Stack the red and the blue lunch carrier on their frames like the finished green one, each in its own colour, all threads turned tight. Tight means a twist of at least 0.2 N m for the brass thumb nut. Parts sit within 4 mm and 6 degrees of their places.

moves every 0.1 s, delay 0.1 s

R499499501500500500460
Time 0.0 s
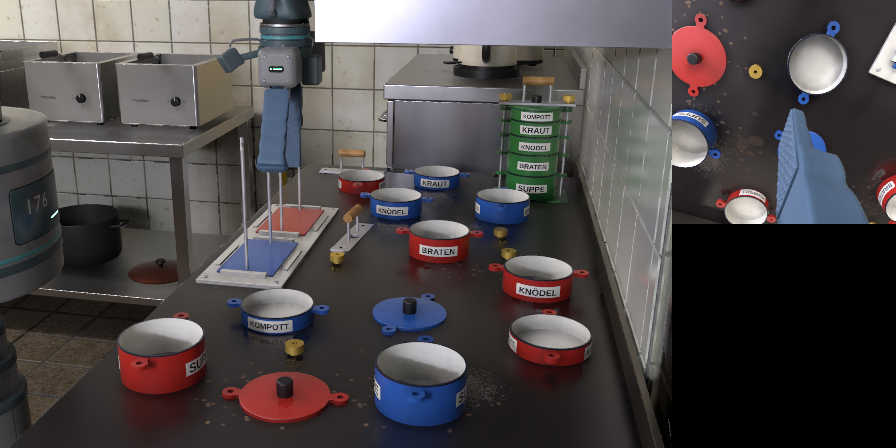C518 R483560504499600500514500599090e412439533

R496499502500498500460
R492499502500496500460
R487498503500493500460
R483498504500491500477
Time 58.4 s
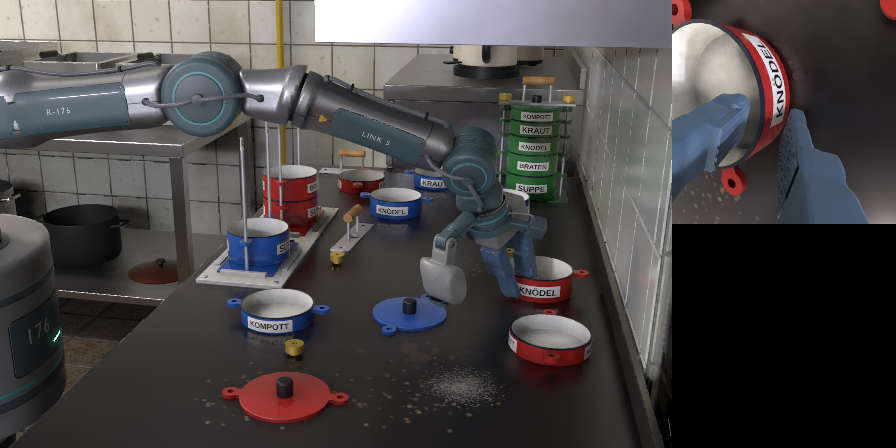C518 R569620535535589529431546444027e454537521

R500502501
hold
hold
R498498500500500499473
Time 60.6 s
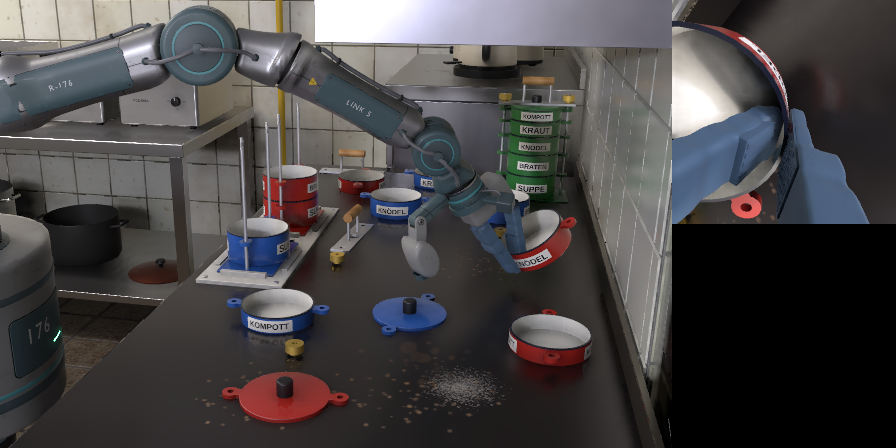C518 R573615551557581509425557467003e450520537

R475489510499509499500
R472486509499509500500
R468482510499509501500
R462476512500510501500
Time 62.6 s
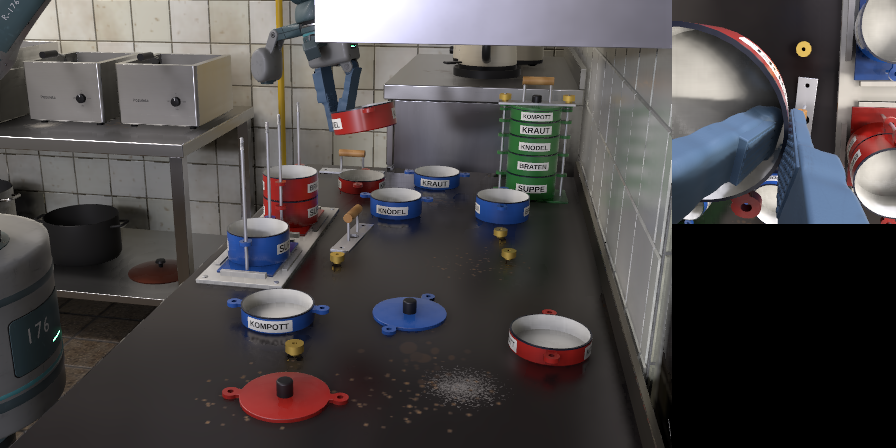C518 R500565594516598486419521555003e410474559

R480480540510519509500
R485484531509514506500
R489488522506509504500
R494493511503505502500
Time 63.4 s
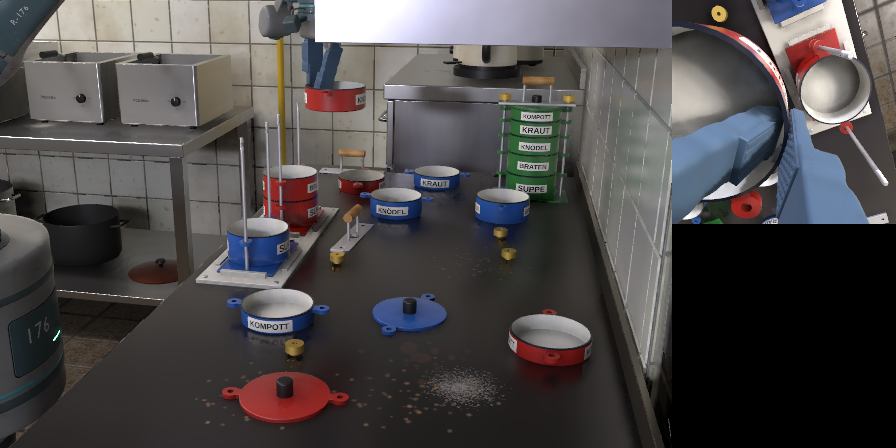C518 R491556614500600499439501579003e412477564

R493498505
R487498512
R479498521
R473498527
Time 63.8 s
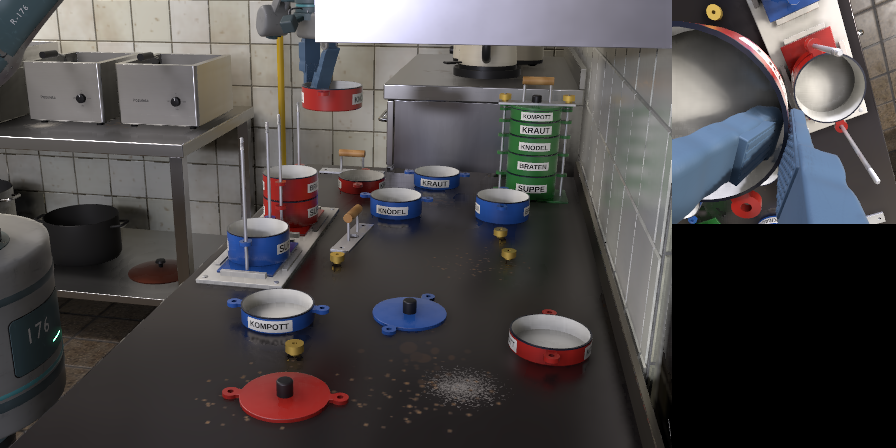C518 R489556616500600499439501579003e411477565

R469498531
R468497532
R470499530
R473501527
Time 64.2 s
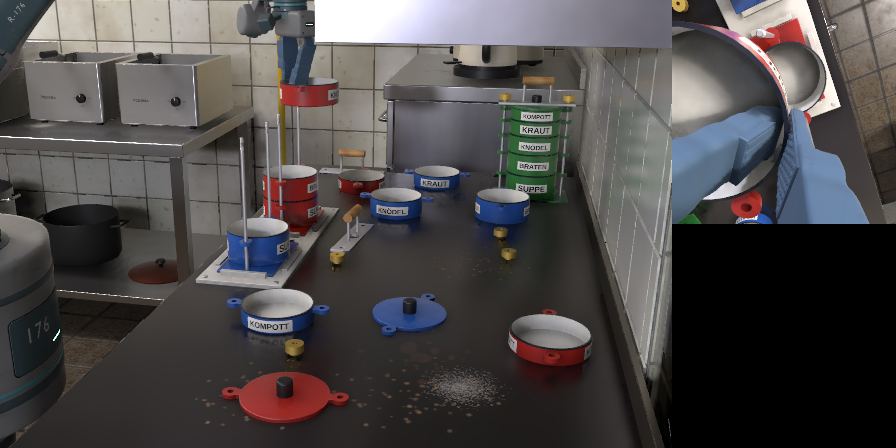C518 R478556629500600498439501579003e405476570

R479509520
R486516513
R493520506
R497520501
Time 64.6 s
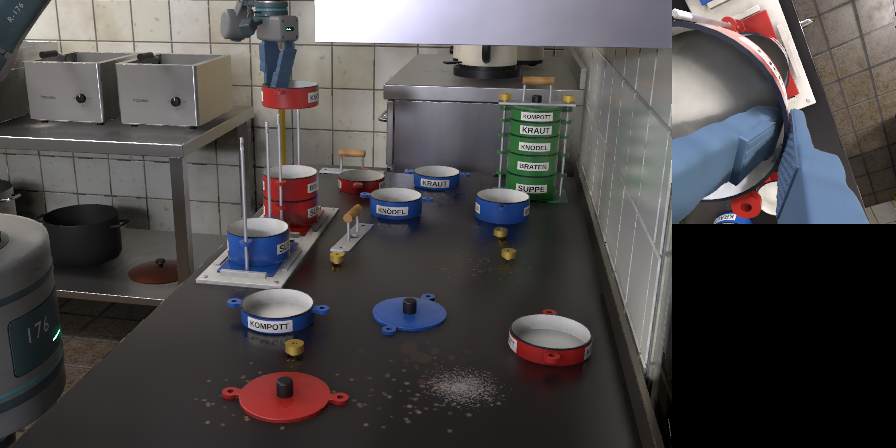C518 R469560638500600499439501579003e402476574

R499515499
R499510499
R499506499
R499506499
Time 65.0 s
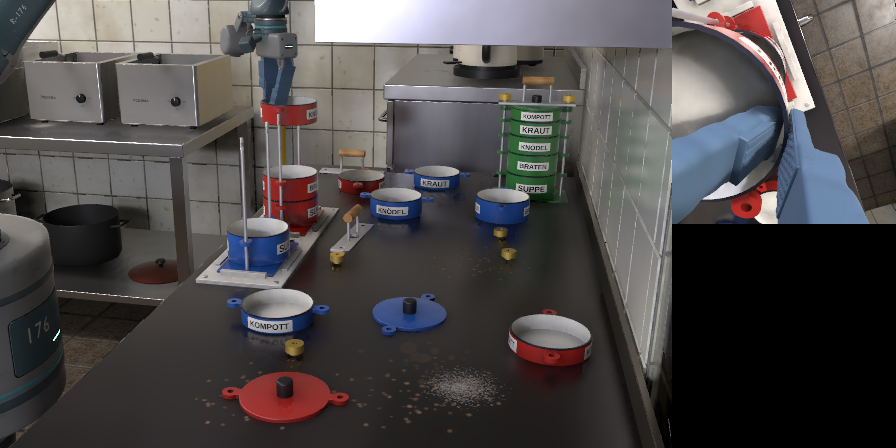C518 R469568639500600499439501579003e403478575

R499504499
hold
hold
hold
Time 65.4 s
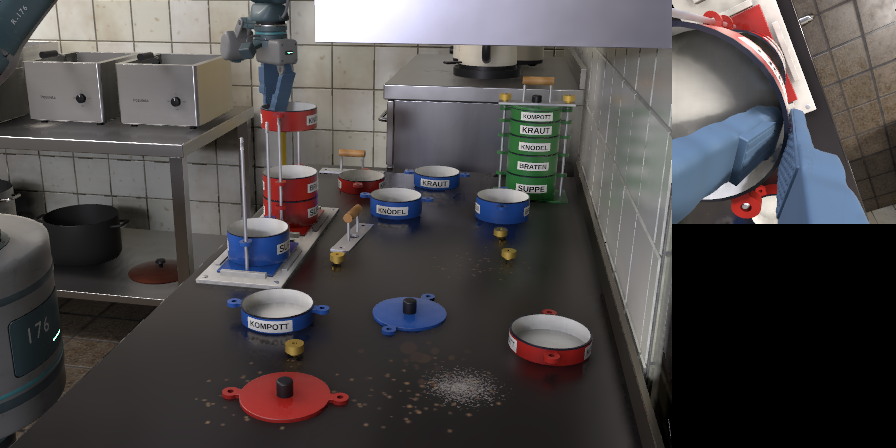C518 R469570639500600499439501579003e403478576

hold
R499511499
R499525499
R499538500
R499539500
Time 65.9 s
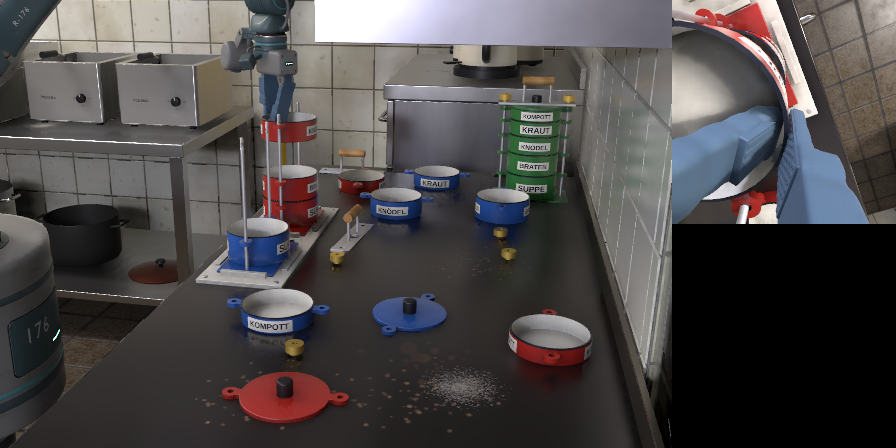C518 R469577639500600499439501579003e404479577

R499534500
R499525499
R499514499
R499508499
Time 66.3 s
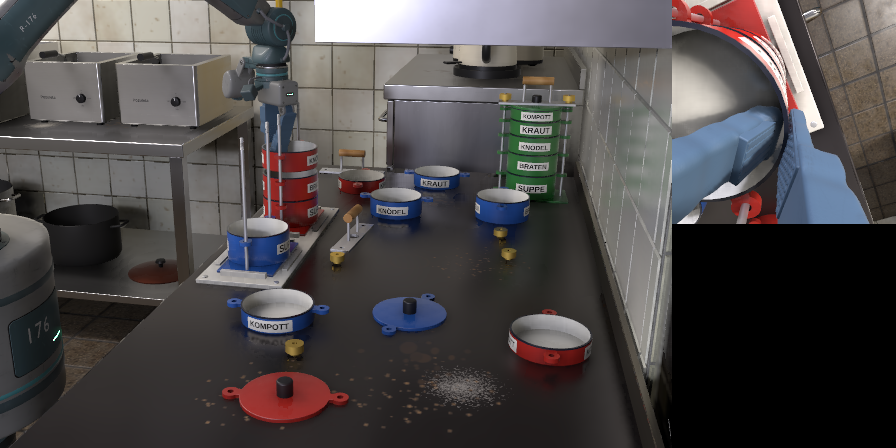C518 R469591639500600499439501579003e407484580

R499503499
hold
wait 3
R500499498
hold
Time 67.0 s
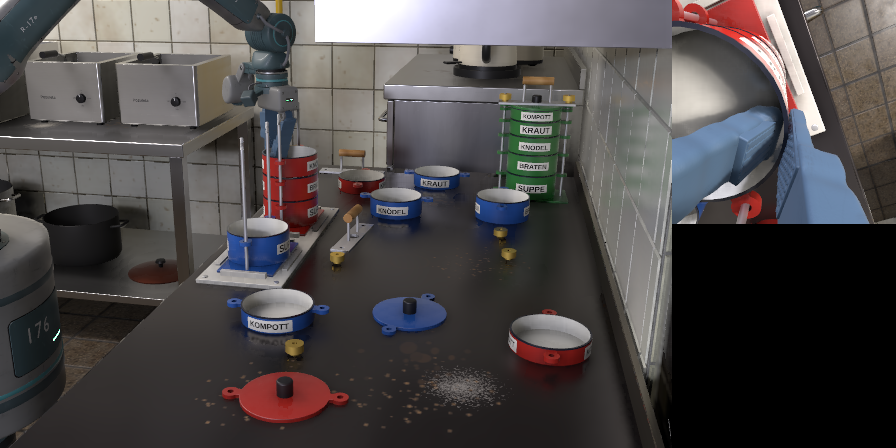C518 R469592639500600499438501579003e408484580

hold
hold
R499499499500501500512
hold
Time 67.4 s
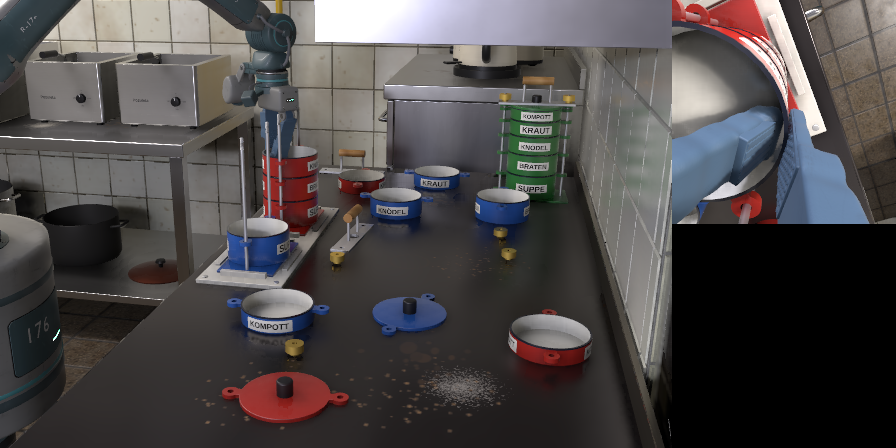C518 R469592639500600499439501579003e408484580

hold
hold
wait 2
R498492500
R497485502
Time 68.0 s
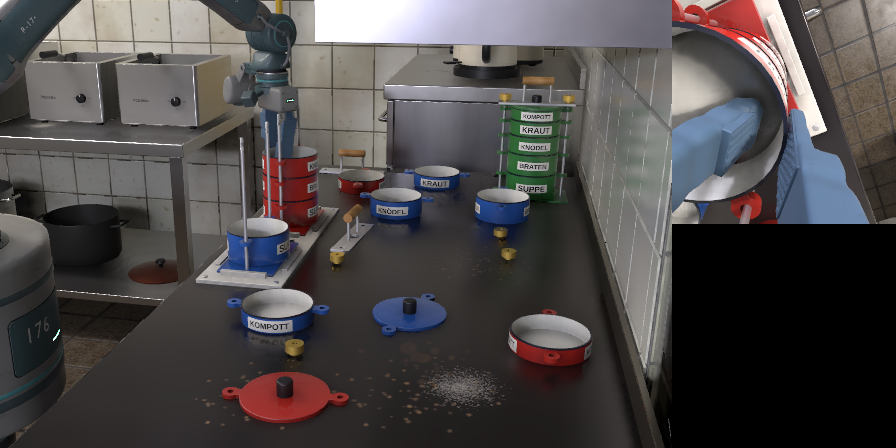C518 R469593638500600499439501579018e408484580

R497476502
R498472501500499500509
R495473500500497500500
R491480501500494500500
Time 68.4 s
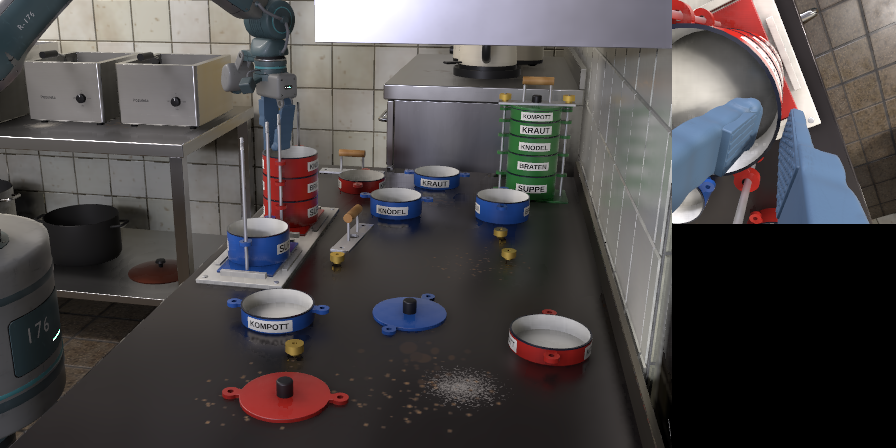C518 R468585639500600499439501579018e406482579

R486490503500490500500
R483497504500487500500
R482502505500486500500
R483504504500487500500
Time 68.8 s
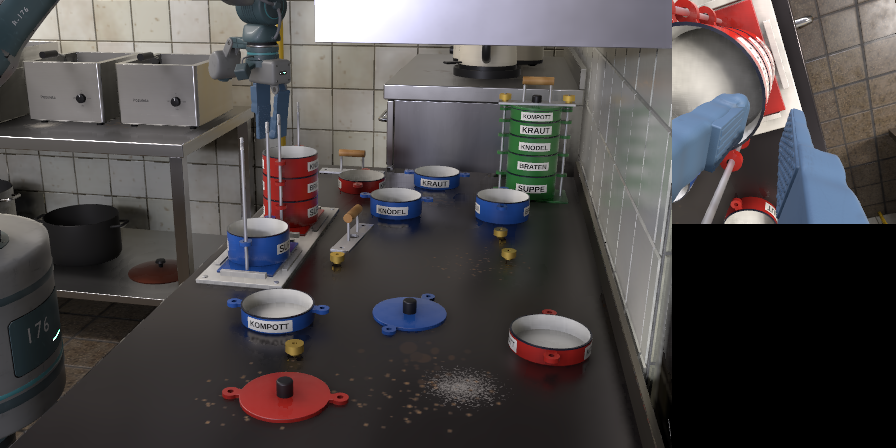C518 R464580641500600499429501571027e402479578

R487503503500491500500
R491501501500494500500
R495500500
hold
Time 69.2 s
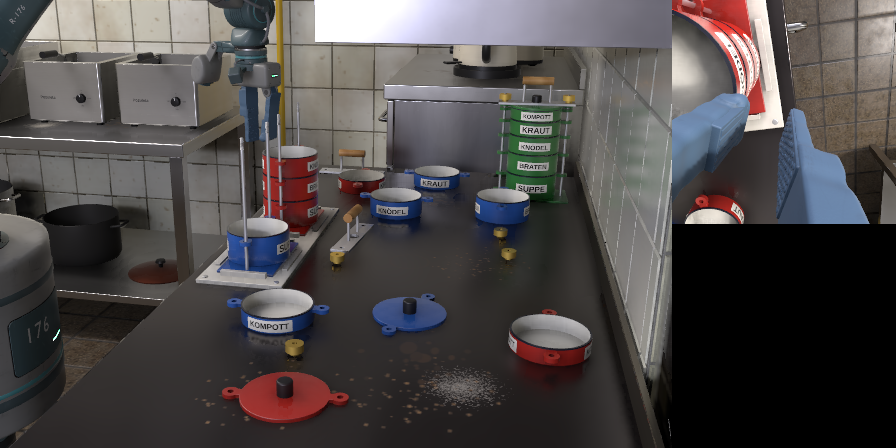C518 R459582642500600499420501560027e400478579

hold
hold
B500504500
B501514500
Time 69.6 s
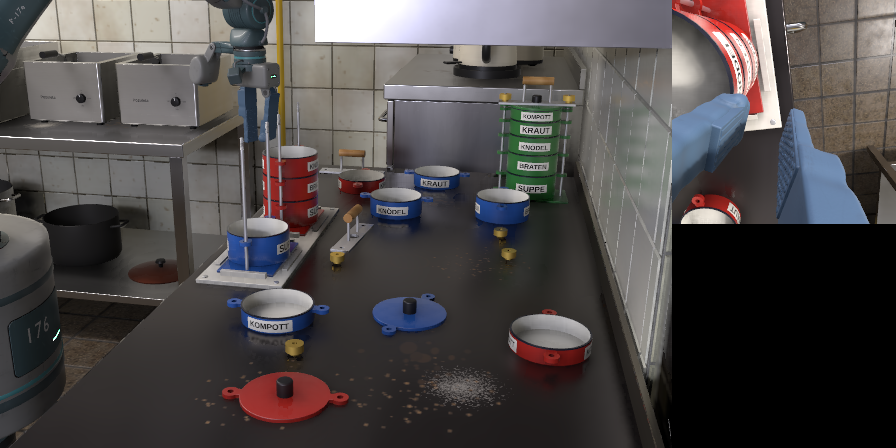C518 R458582642500600499419501559027e400478579

B503529500
R499500502500499500500 B504543500
B505554501
R499498500500500500500 B505560501
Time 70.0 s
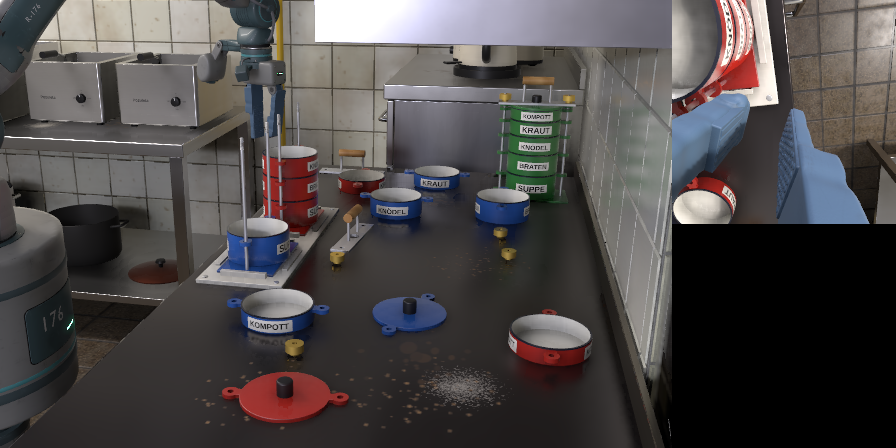C518 R461582652500600499419501559027e402478589

B505561501
B504558500
B504550501
B503538501
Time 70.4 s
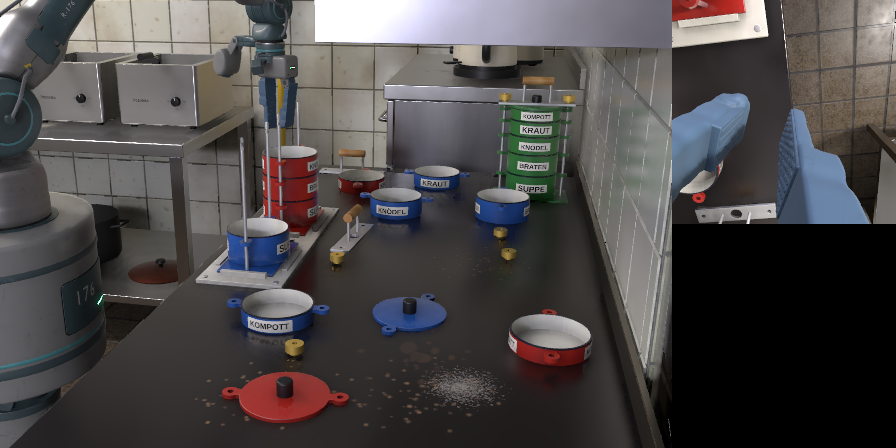C518 R466582679500600499419501559027e407478613

B502523500
hold
hold
hold
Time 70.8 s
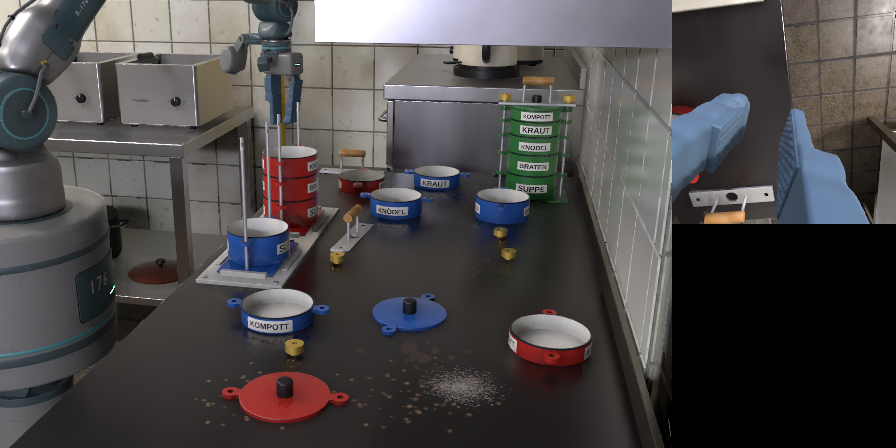C518 R468582687500600499419501559027e409477623

hold
hold
hold
hold
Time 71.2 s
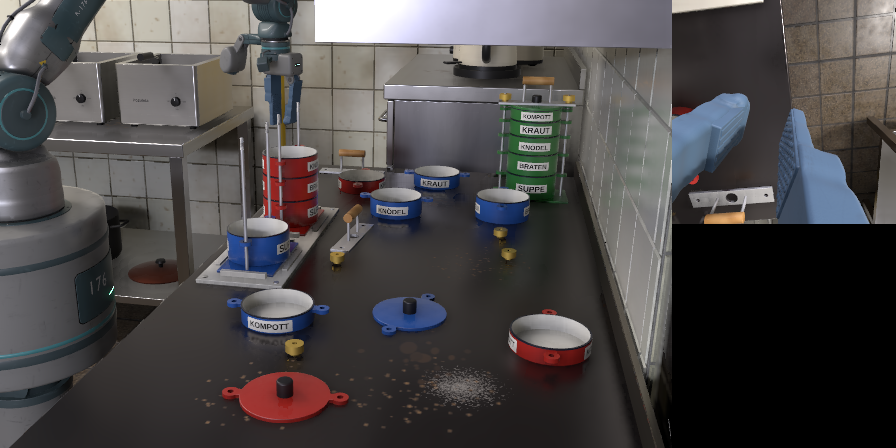C518 R468582687500600499419501559027e410478623

R504500499500495500500
R509502499500489500500
R516505499500482500500
R520506499500476500500
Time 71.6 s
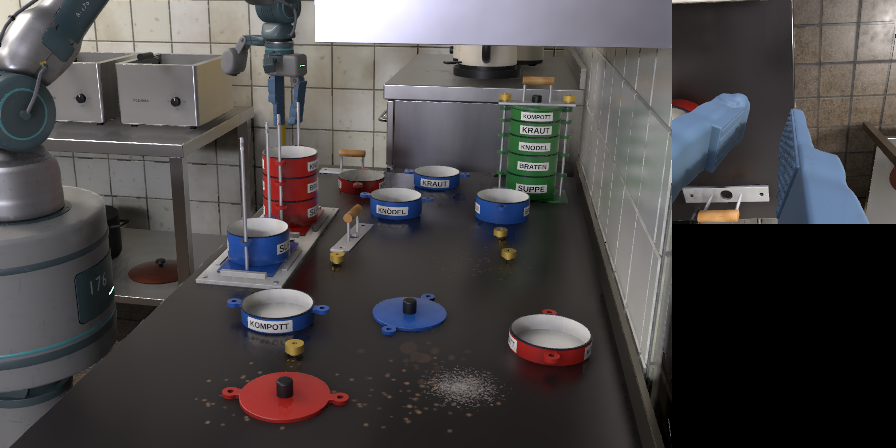C518 R470583687500600499414500550027e411479624

R525508499500471501500
R528508499500468501500
R529509499500467500500
R529508499500467500500
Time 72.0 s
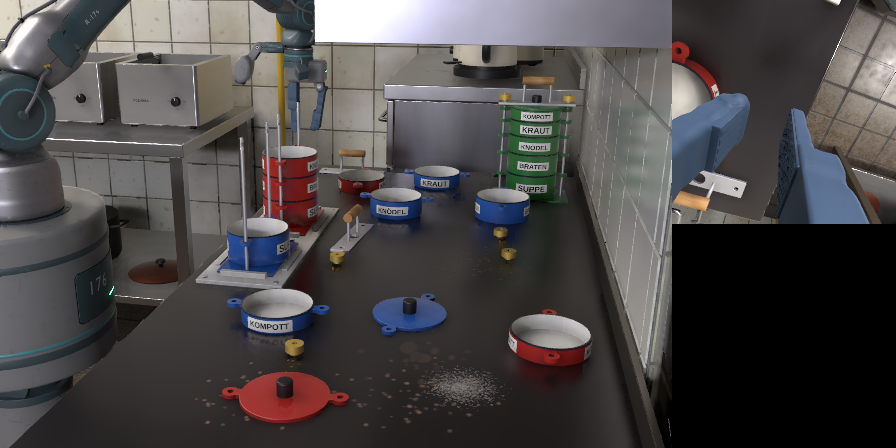C518 R481587687499600499401499510027e418485626

R528509499500467500500
R528509498500467500500
R528510498500467499500
R528511497500467499500
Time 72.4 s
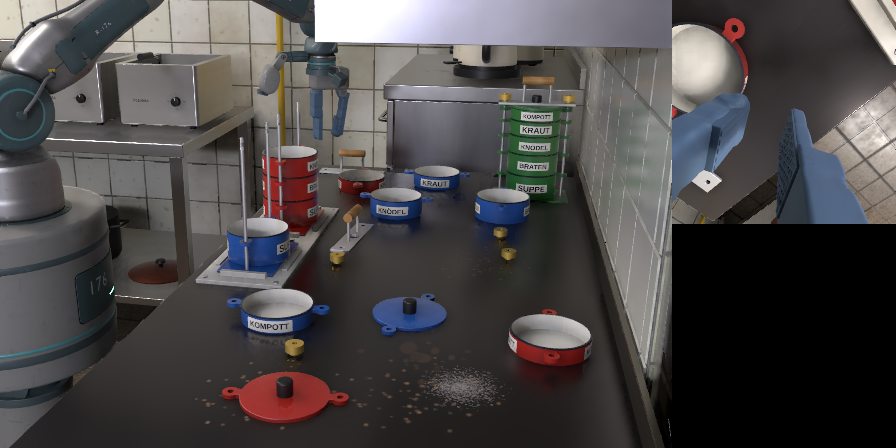C518 R493591686498600498407498464027e426495628

R527514495500467499500
R524518492501468499500
R519525491501473499500
R514530491501479499500
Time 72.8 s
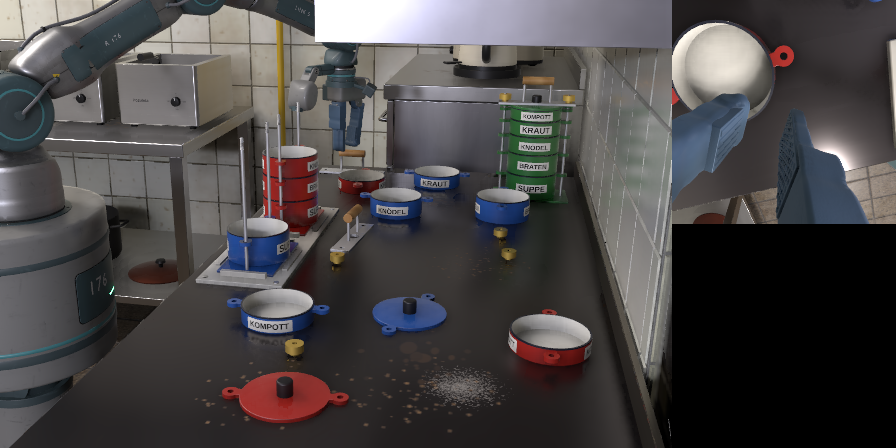C518 R504598684499600498433498426027e433504628

R507528495501488499500
R502520498
R500509499
hold
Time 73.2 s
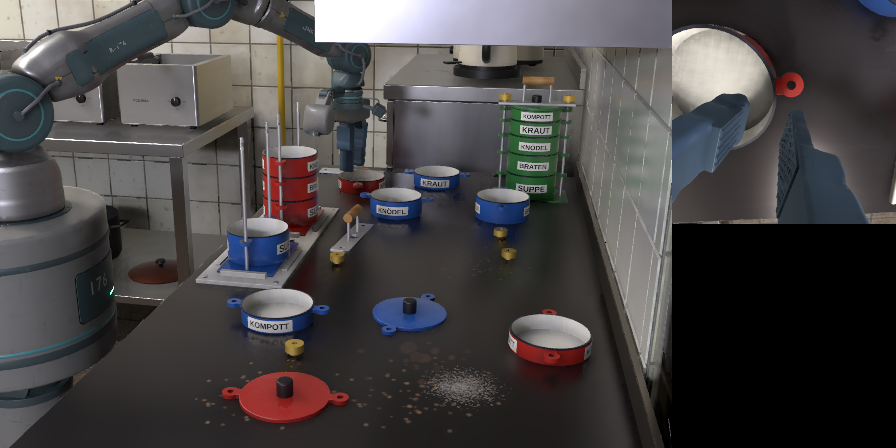C518 R507609683500600499445499417027e436510629

hold
hold
R497498500499503499500
R496498502499506498500
R494498504498510497500
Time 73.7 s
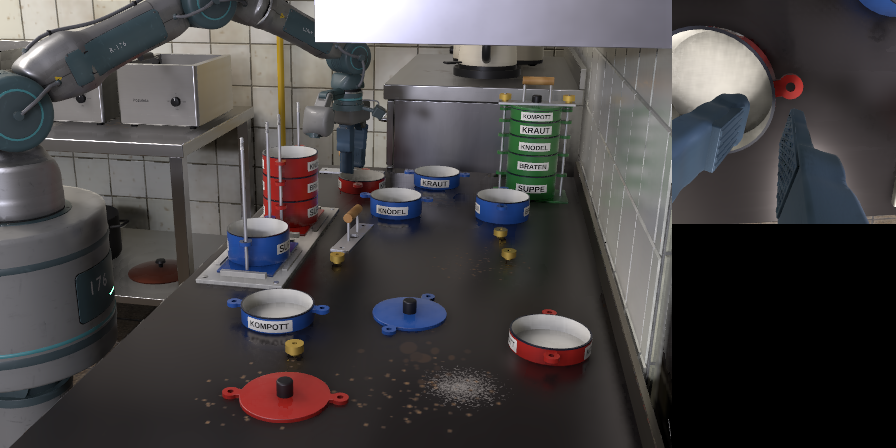C518 R507609683500600499443499418027e436510629

R493498504497513496500
R492497504496515495500
R493497504496514495500
R494497503497511497500
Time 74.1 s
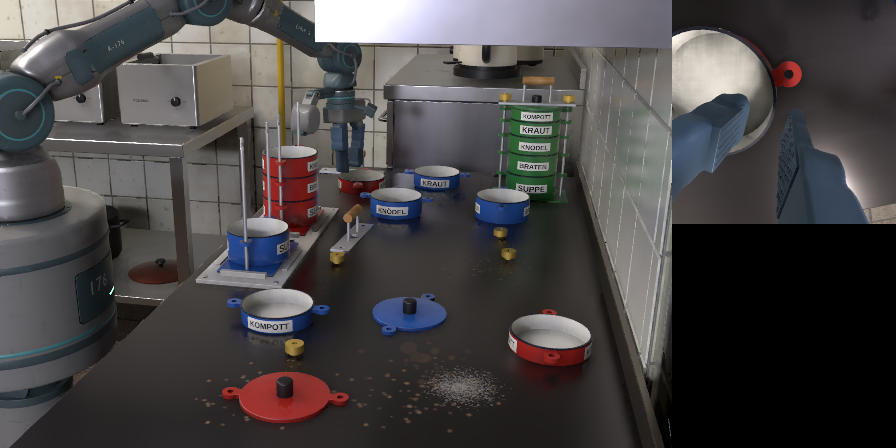C518 R505609684504600495432499427027e434509631

R495498502498508498500
hold
R498498499499501500500
R499498499
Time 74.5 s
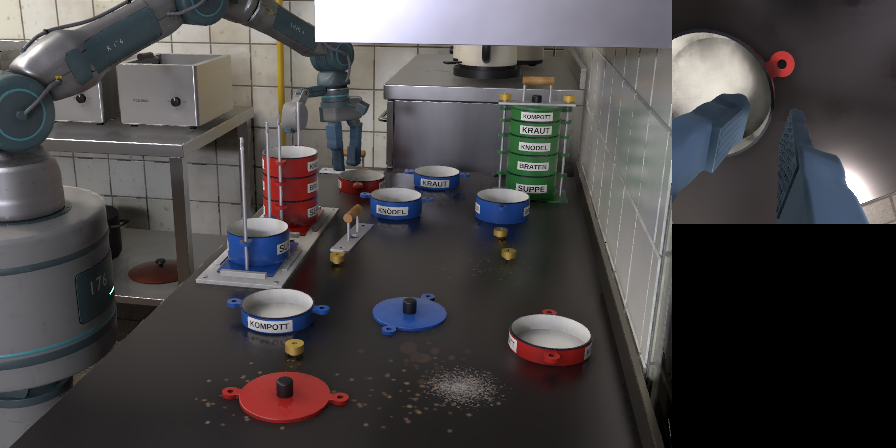C518 R503608686508599490422500438027e432509633

R499499500500500500500
R499500499
R499507499
R500515499
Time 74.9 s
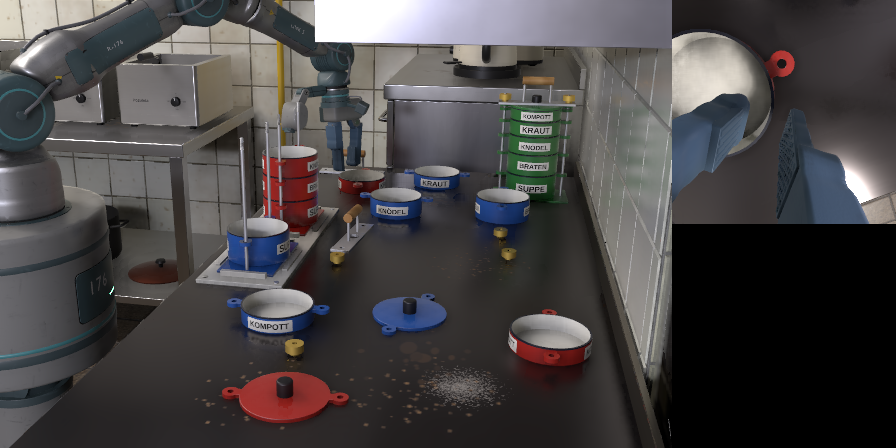C518 R503609686507599490422499438027e432510633

R500519499
R500518499
R501515501
R502514502
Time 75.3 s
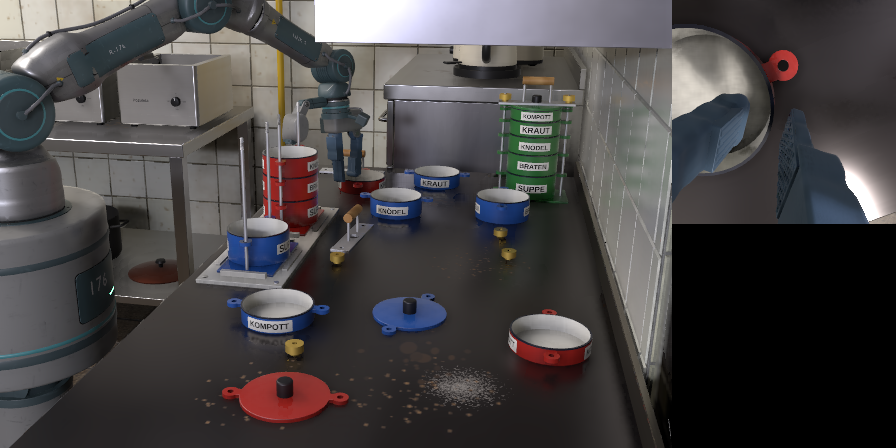C518 R504616686507599490422499438027e433513634

R503511502
R502508502
R501503501
R500500500
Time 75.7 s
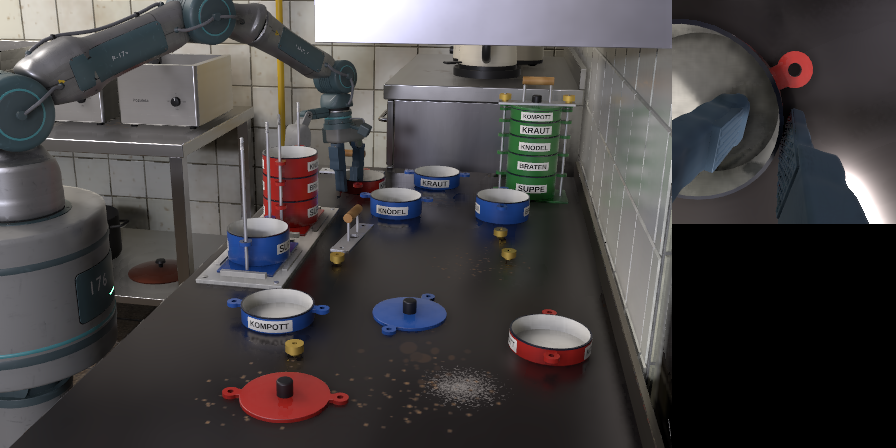C518 R505621687507599489422499438027e435519636

hold
R499498499500500500473
R499498499
hold
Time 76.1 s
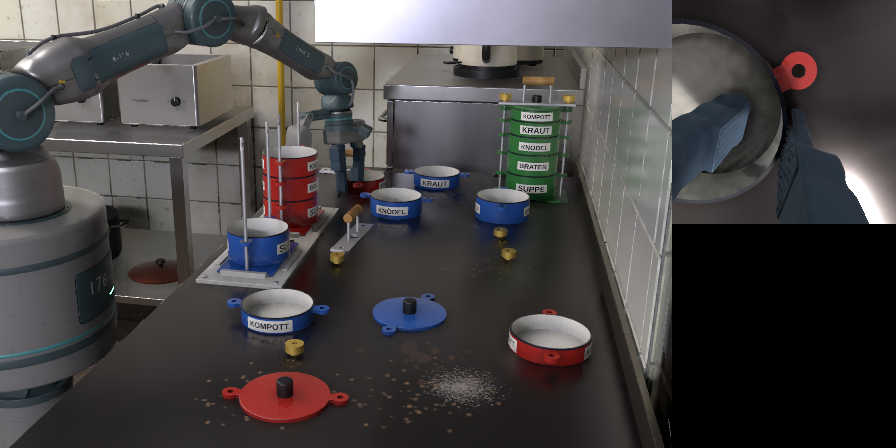C518 R505622687507599489422499438027e435519636

hold
hold
hold
hold
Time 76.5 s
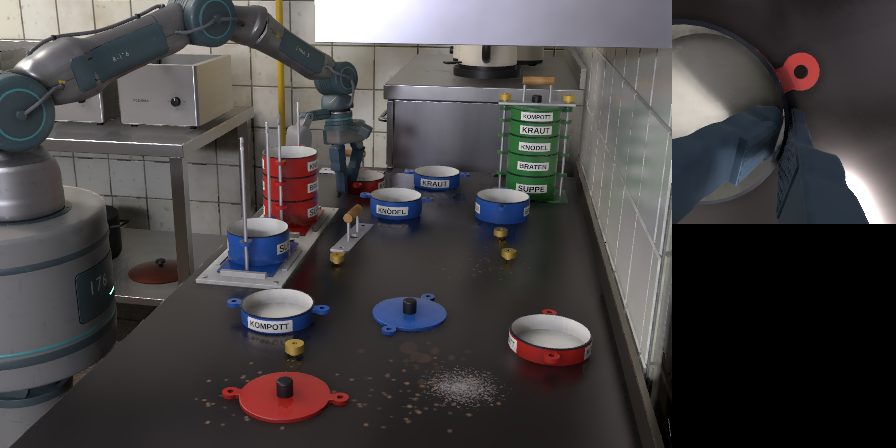C518 R505622687507599489422499438004e435519636

hold
hold
hold
R499497500
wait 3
R499490499
R499480499
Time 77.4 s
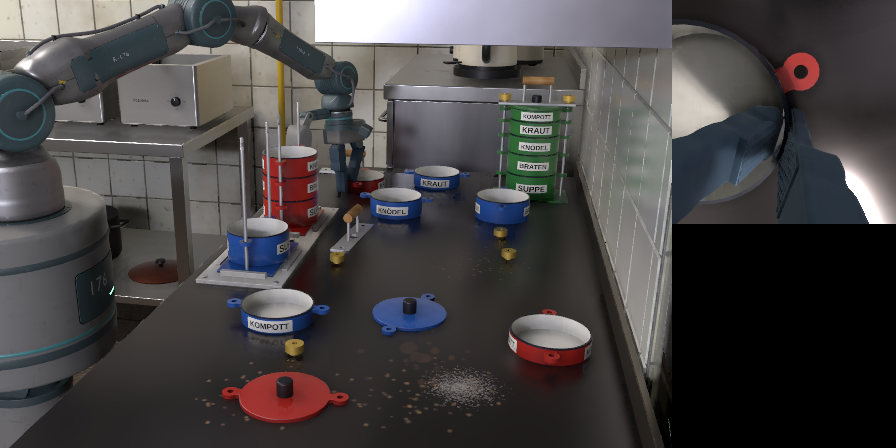C518 R505622687507599489422499438004e435520636

R501467494500500500500
R503459487499500501500
R506452479498500502500
R505451473498500502500
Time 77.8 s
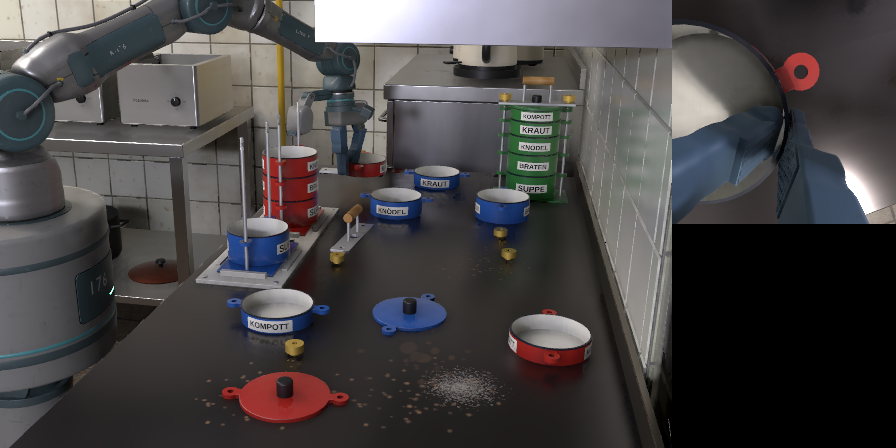C518 R506608684506599488422498438004e434513633

R502452468499501502500
R498455463499501501500
R494459459
R491463457500501500500
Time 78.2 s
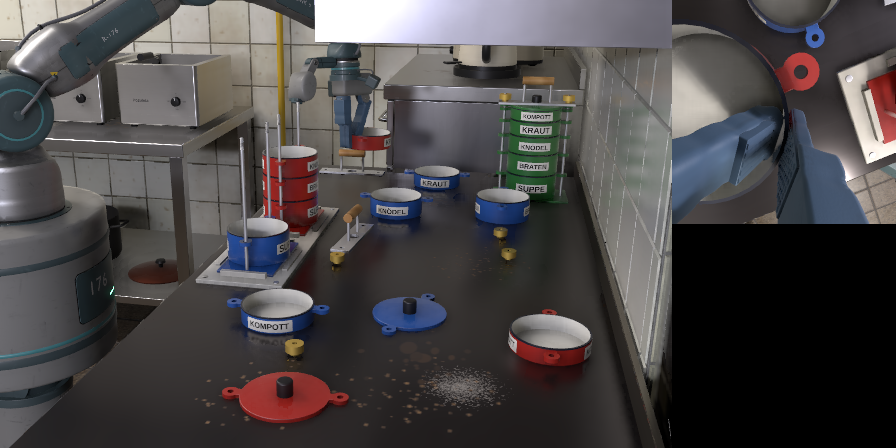C518 R507590670504599487421495439004e432500625

R488465456
R487466455500502499500
R486466455
R486467455501502499500
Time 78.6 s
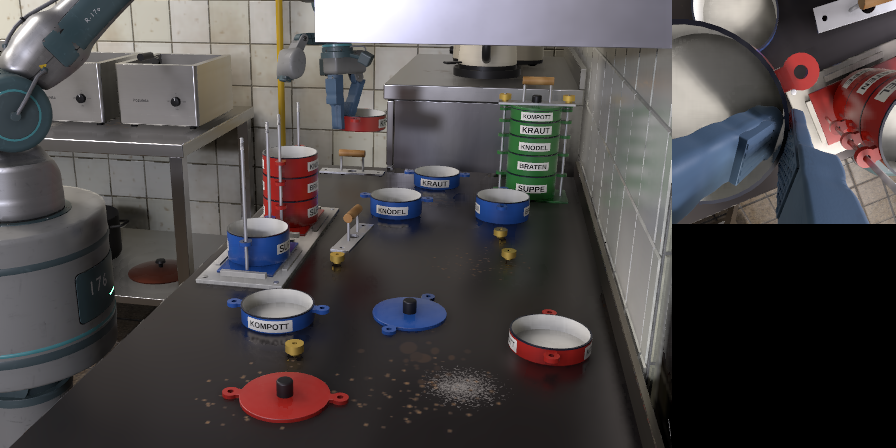C518 R502577652504599487420496440004e425483613

R486467455501501499500
R486468455501501499500
R487471458501501499500
R489475464501501499500
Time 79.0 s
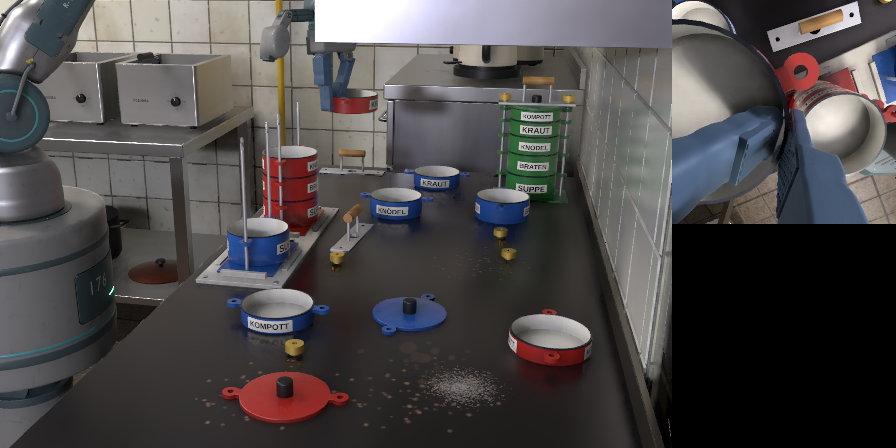C518 R496564634505599489419498441004e415469600

R491480473500501499500
R493485481
R496492490
hold
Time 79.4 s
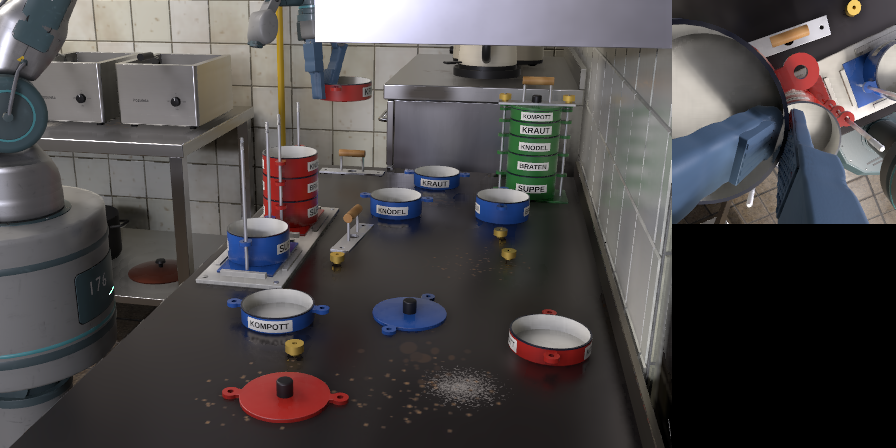C518 R493557624506599489419499442004e408463593

hold
hold
R491498498
R481498496
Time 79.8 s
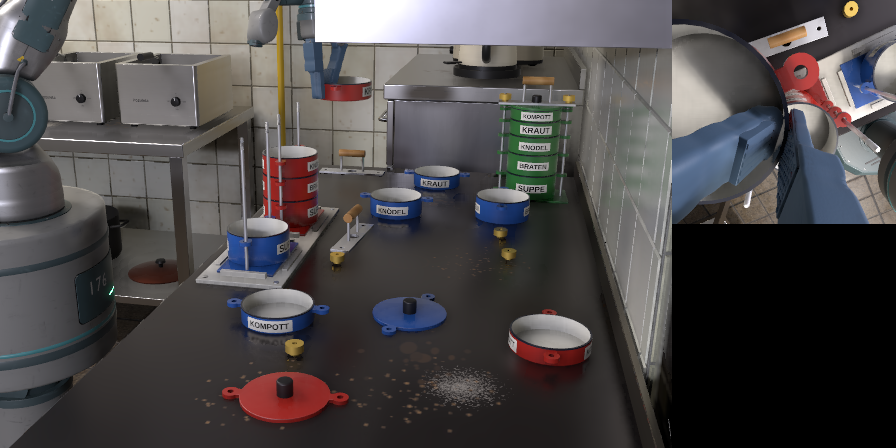C518 R493557624506599489419499442004e407463592

R469497494501500499500
R462497493
R457498492
R457500492
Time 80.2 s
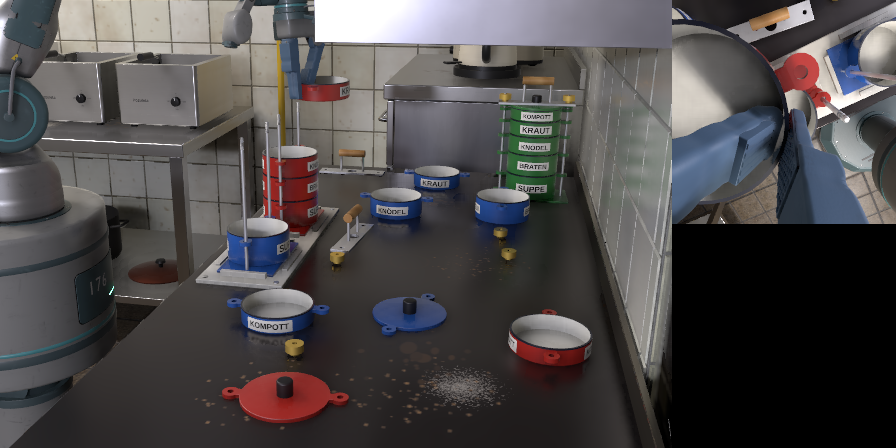C518 R480557622507599490419500442004e398458589

R464506493
R474513496
R486518498
R495519499
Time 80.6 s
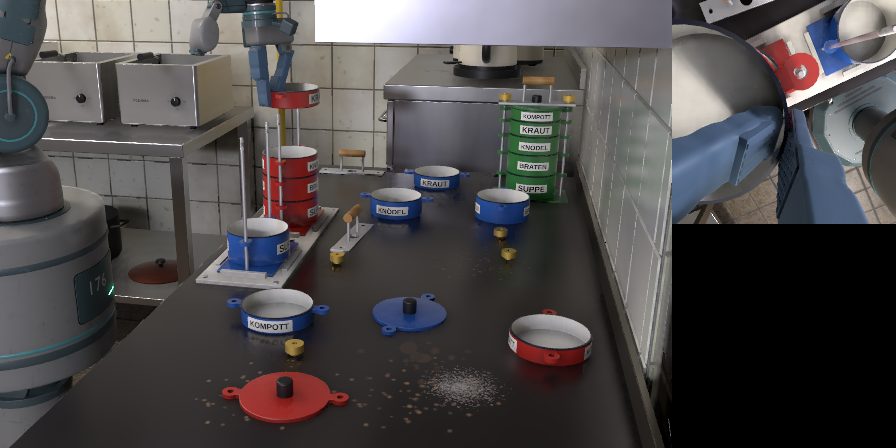C518 R467561620507599490419500442004e389454585

R499515499
R499510499
R499506499
R499506499
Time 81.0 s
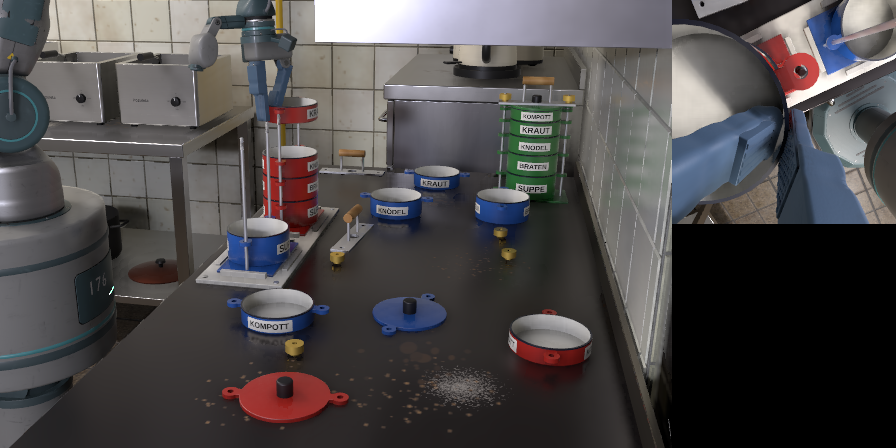C518 R467567620506599490419499442004e391455587

R499504499
R499502499500501500500
hold
hold
